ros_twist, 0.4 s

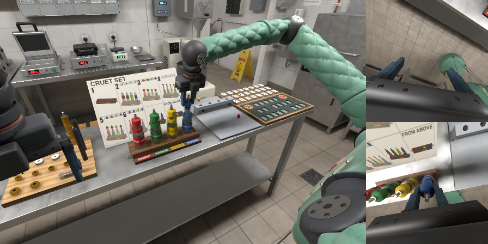R 675 119 1044, 20 -4 -98, -21 -98 0, 33. L 440 646 1144, 0 0 -100, 0 -100 0, 110. Base. Camera 142 589 1402, 65 -54 -54, -64 -77 0

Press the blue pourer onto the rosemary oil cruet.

right_twist: {linear: {x: -0.004, y: -0.001, z: -0.033}, angular: {x: 0.00, y: 0.00, z: 0.00}}
right_gripper: {position: 0.000}
left_twist: {linear: {x: -0.001, y: 0.000, z: 0.000}, angular: {x: 0.00, y: 0.00, z: 0.00}}
left_gripper: {position: 0.110}
cmd_vel: {linear: {x: 0.000, y: 0.000}, angular: {z: 0.000}}
